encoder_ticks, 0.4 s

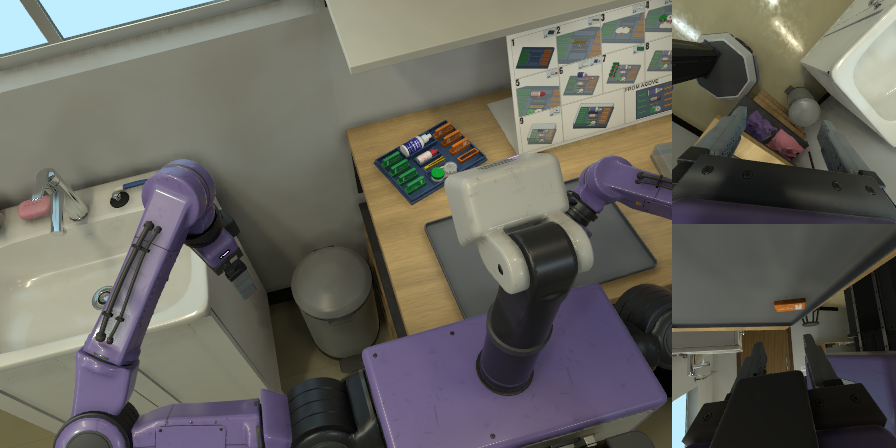R joints 135 93 33 132 -22 -79 114, 309 -182 877, -24 78 -58, -93 -35 -8, 51. L joints 160 79 58 120 8 -157 52, 340 339 1082, 0 0 -100, 86 50 0, 93. Torso joints 645. Base. Camera -155 168 1827, 58 -2 -82, -23 -96 -14
3585,3102,2428,3547,1794,1149,3350,51,3871,2952,2711,3413,2136,266,2639,93,645,0,0,2048

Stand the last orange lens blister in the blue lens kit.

3561,3125,2404,3550,1793,1143,3362,51,3872,2952,2711,3413,2136,266,2639,93,645,0,0,2048
